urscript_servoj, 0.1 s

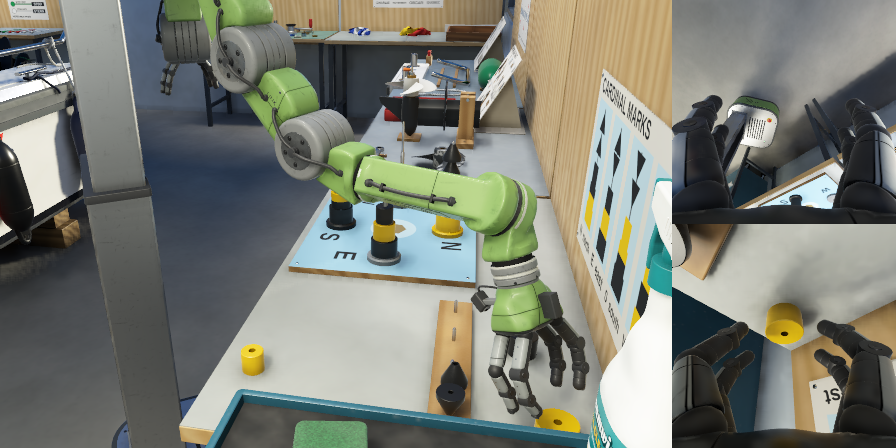R joints 60 21 11 58 150 79 87, 351 -719 72, 10 -41 -91, 98 22 0, 73, tips 19 -45 147, 18 43 147, -18 44 147, -18 -44 147. L joints 81 -11 78 48 116 152 -132, 146 622 257, 0 0 -100, 97 23 0, 126, tips 18 74 147, 18 -74 147, -18 -74 147, -18 74 147. Torso joints 807. Base. Camera -148 -1217 598, 35 85 -40, 92 -38 -1
servoj([1.0395, 0.3659, 0.1994, 1.0124, 2.6168, 1.3729, 1.5199]) # right
rq_move(108) # right
set_thumb([0.019, -0.045, 0.147]) # right
set_index([0.018, 0.043, 0.147]) # right
set_middle([-0.018, 0.044, 0.147]) # right
set_ring([-0.018, -0.044, 0.147]) # right
servoj([1.4199, -0.1965, 1.3634, 0.8310, 2.0333, 2.6557, -2.2973]) # left
rq_move(0) # left
set_thumb([0.018, 0.074, 0.147]) # left
set_index([0.018, -0.074, 0.147]) # left
set_middle([-0.018, -0.074, 0.147]) # left
set_ring([-0.018, 0.074, 0.147]) # left
set_torso([0.807])
set_base([0.000, 0.000, 0.0000])

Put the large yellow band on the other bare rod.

servoj([1.0403, 0.4294, 0.1242, 0.9155, 2.6574, 1.2372, 1.5829]) # right
rq_move(105) # right
set_thumb([0.019, -0.046, 0.147]) # right
set_index([0.018, 0.045, 0.147]) # right
set_middle([-0.018, 0.046, 0.147]) # right
set_ring([-0.018, -0.045, 0.147]) # right
set_base([0.000, 0.000, -0.0001])
